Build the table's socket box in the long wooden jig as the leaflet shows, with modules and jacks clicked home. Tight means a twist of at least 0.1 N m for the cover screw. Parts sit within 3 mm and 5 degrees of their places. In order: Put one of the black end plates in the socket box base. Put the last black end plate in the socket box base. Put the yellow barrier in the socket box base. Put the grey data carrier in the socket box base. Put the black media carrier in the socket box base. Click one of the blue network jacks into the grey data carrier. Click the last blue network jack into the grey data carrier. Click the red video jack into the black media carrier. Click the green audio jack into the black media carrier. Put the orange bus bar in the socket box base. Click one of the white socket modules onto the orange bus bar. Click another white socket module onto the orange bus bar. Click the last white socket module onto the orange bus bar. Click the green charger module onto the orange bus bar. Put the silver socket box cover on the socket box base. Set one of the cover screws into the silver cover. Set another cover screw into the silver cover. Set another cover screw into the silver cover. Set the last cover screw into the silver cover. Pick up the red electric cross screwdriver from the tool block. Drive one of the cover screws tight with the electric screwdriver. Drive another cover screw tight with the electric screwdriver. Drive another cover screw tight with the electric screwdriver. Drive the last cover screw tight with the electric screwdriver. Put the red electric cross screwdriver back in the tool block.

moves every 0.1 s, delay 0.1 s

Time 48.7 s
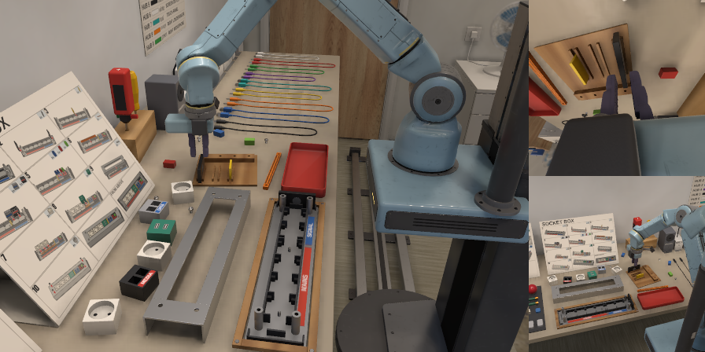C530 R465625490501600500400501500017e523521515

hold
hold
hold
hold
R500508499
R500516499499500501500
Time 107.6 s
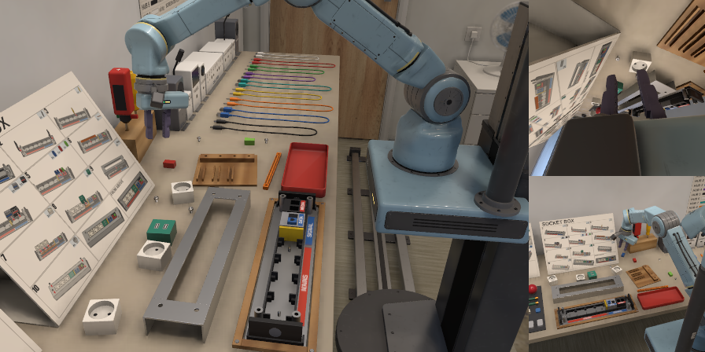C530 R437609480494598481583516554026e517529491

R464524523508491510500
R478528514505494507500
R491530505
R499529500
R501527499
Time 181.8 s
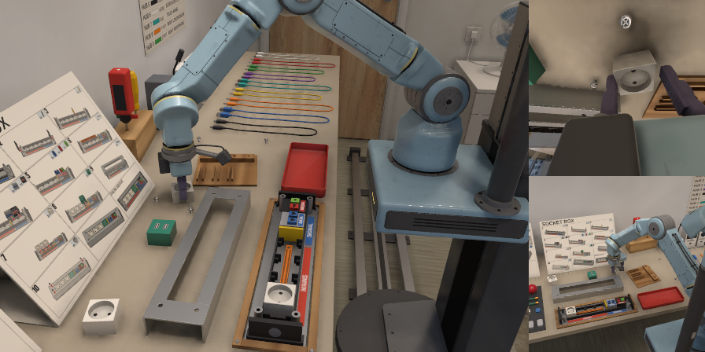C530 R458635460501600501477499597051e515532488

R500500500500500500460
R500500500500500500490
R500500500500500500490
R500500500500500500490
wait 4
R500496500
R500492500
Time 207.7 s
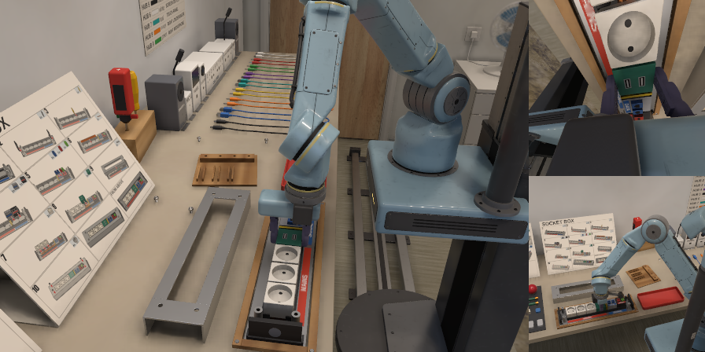C530 R518631416499600500401499516044e536517465

R500501500500500499507
hold
hold
R500500500
R501500500
R501498500
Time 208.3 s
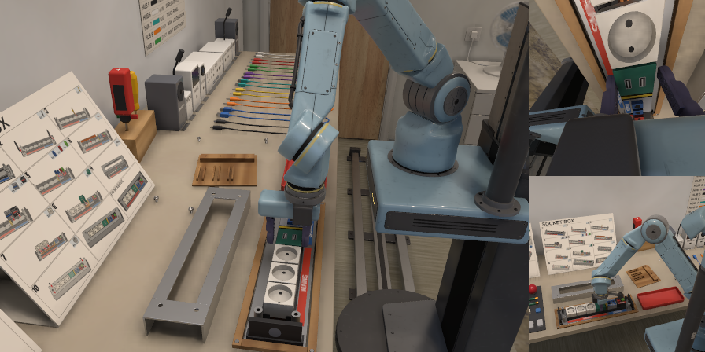C530 R518631416500600500401500516051e536517466

R501495500
R500491500
R500485500
R499480500500500500480
R496477500
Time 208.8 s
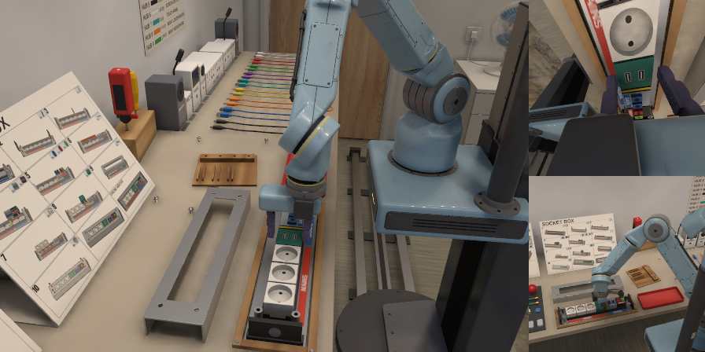C530 R518627416500600500401500516051e537515467

R485479500
R468485499
R453492499
R446497499
R444501499
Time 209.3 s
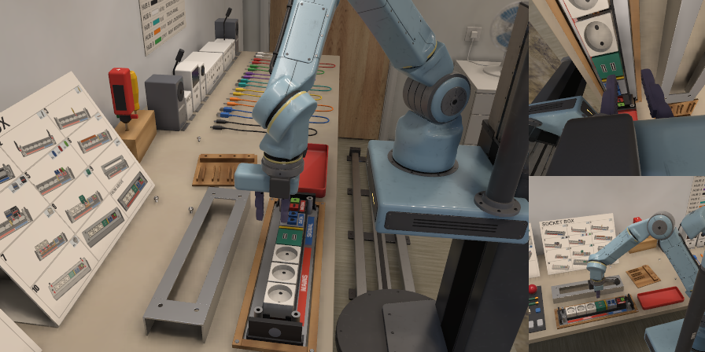C530 R505618416500600500401500516031e535515472

R444506499500501500500e472529499
R447510499e473531497
R453514499e476531495
R465516499e481528494
R479515500
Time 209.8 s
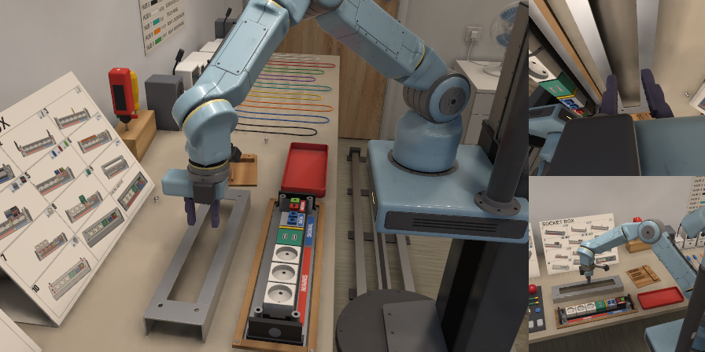C530 R476622415501600500401501516031e521531471

R491510500
R497506499
hold
hold
hold
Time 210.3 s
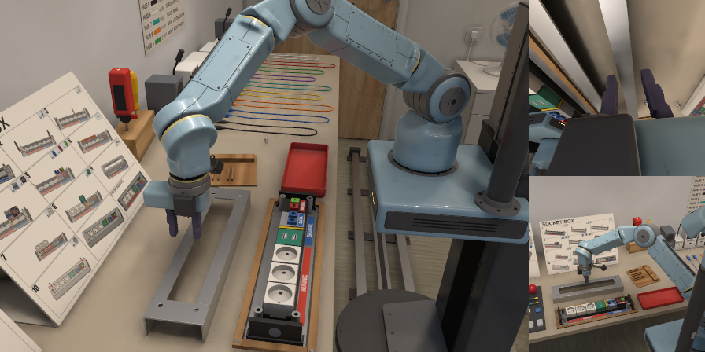C530 R470627415500600500401500516031e517537470

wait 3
R500504500501500500500
R500507500
R500507500
R500505501
R499503501
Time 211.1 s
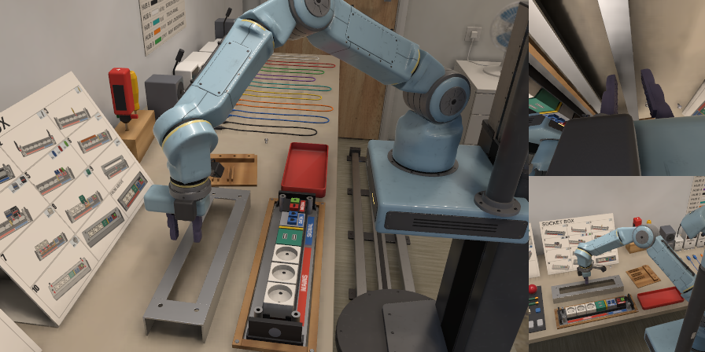C530 R470629415500600501401500516031e517538469

hold
R498500500
R499500500500500500469
hold
hold
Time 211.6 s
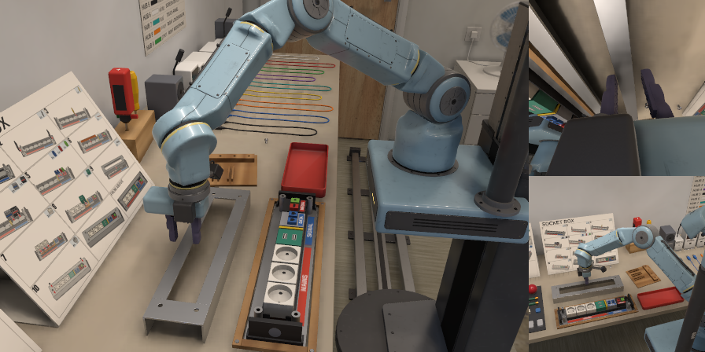C530 R469630415500600501401500516031e516538469

hold
hold
hold
hold
hold
R500496500
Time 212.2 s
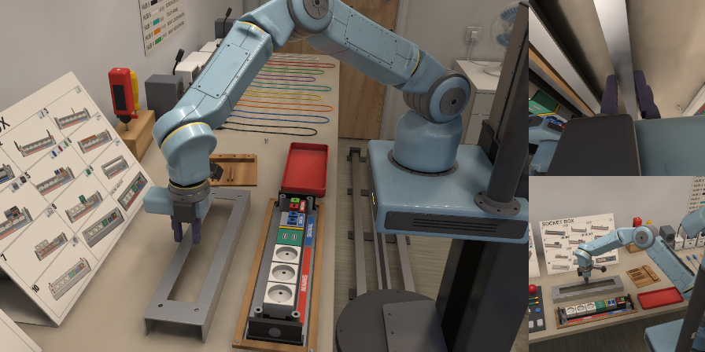C530 R469630415501600501401500516022e516538469

R501491500
R503480500
R507471499
R518466499
R530467498
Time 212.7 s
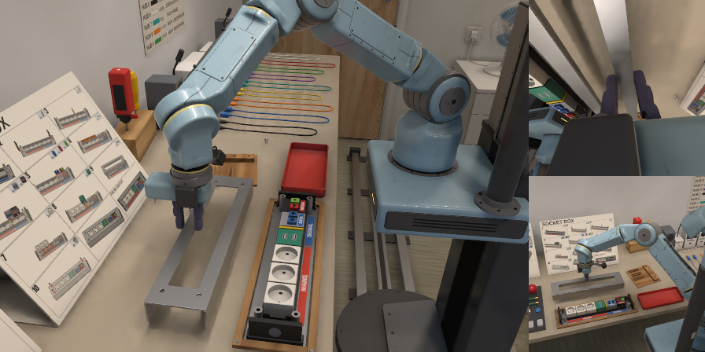C530 R472620415500600501401500517022e519534470

R538474497
R543482497
R545490497500499500500
R546496497
R540506497
